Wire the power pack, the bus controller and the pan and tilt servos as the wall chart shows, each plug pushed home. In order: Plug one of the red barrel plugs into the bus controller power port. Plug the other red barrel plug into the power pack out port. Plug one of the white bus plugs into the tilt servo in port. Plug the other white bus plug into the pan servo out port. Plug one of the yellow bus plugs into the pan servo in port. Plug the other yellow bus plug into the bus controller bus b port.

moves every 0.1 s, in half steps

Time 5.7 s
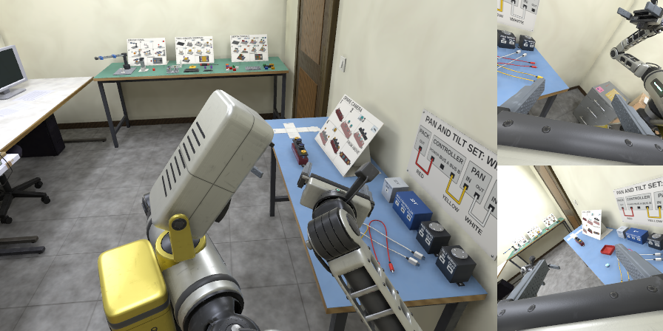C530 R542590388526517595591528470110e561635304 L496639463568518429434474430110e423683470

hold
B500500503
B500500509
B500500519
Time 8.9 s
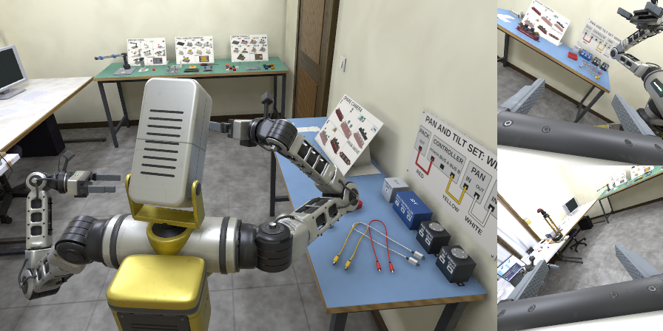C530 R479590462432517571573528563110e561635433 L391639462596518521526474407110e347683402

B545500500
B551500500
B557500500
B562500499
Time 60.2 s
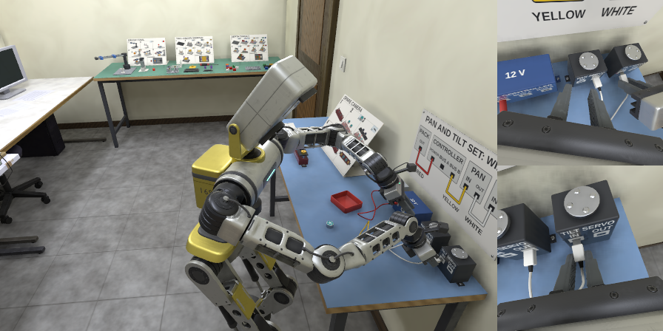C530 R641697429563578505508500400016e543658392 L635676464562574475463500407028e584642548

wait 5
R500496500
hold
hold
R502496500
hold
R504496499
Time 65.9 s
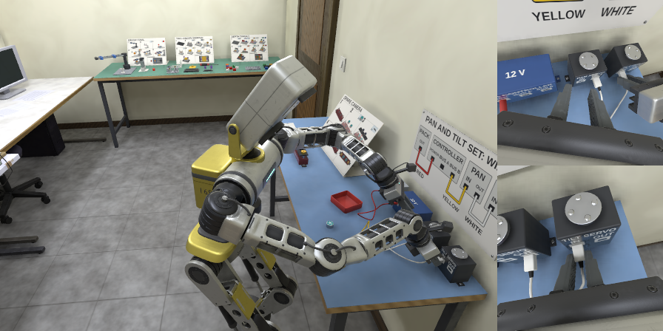C530 R643697428561579504508499400016e545655395 L635676464563574475463500407028e584642548

R511500502
hold
R513502502
R502502500500500500500
hold
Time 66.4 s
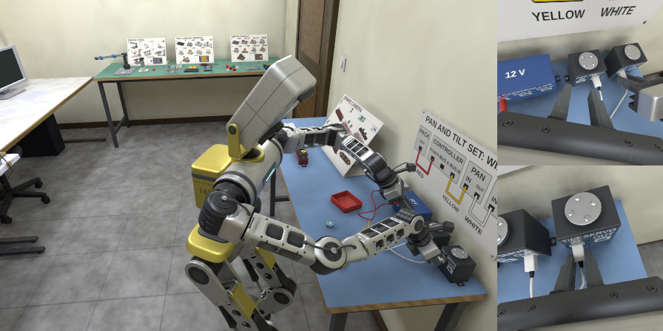C530 R643697429559580505508500400016e545655396 L635676464563574475463500407028e584642548

hold
hold
hold
hold
R502502500500500500510
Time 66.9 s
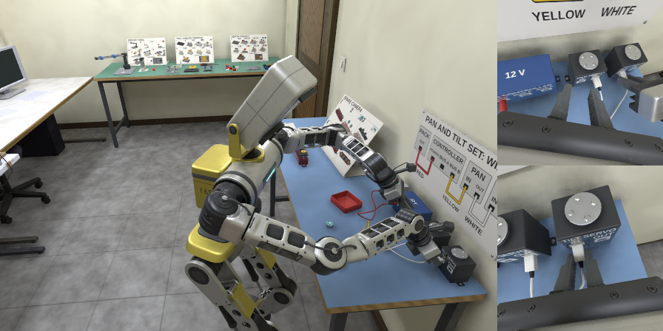C530 R643697429559580505508500400016e545655396 L635676464563574475463500407028e584642548

R502502500500500500508
hold
hold
R498500500 L498500498500502500500
R492492499 L489500496500510500500
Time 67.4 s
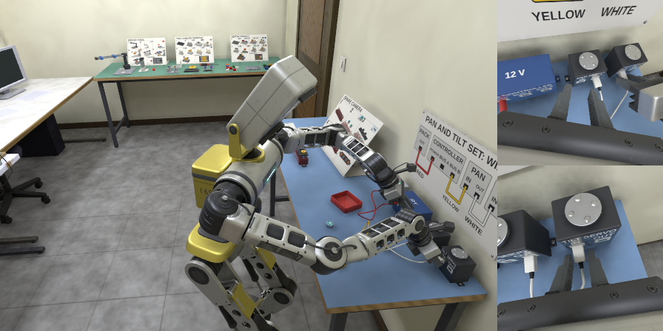C530 R643697429559580505508500400024e545655396 L635676464562574475462500407028e584642548

R484480499 L477500494500518502500
R475464494 L464500490500528502500
R470450491500498498504 L455502488500536502500
R465440484499496496500 L450504484500540502500
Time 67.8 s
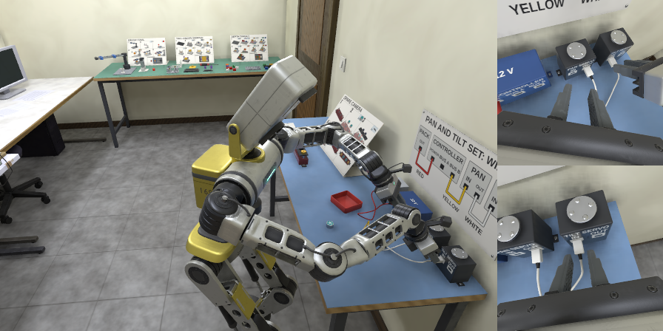C530 R639690428560580505508500400028e543655389 L628676462556575464445500416028e581641552

R463436476501496496500 L450504484502540502500
R463436466501496496500 L450504484502540502500
R467440461501496496500 L450504484500540502500
R471450465501496496500 L451504486500540502500
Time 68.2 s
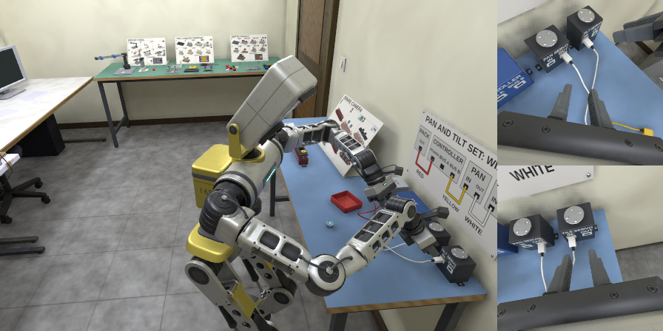C530 R631676421563577507511500401028e539652377 L618677459542576450423500436028e578641557

R479462471499496496500 L449506487502540502500
R489478482500498498500 L449506487502540502500
L449508487502540502500
L451508486502540502500
